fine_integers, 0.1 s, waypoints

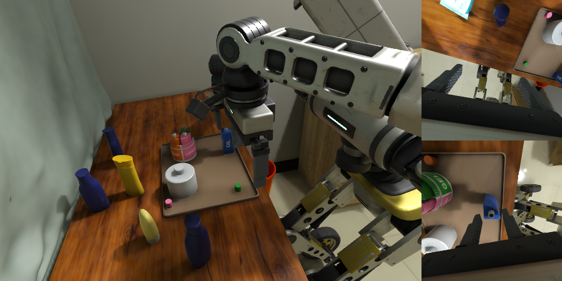R 332 -273 126, 0 0 -100, -98 -18 0, 40. L 387 115 282, 0 0 -100, 0 -100 0, 110. Base. Camera 505 464 585, -12 -81 -57, -97 22 -11
33163,-27340,12647,24133,-20067,19,4001,38710,11465,28193,31414,13,7,11000,0,0,0

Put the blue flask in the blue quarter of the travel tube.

33209,-27253,11545,24172,-20133,23,4001,38709,11466,28194,31413,14,7,11000,-29,-23,-5
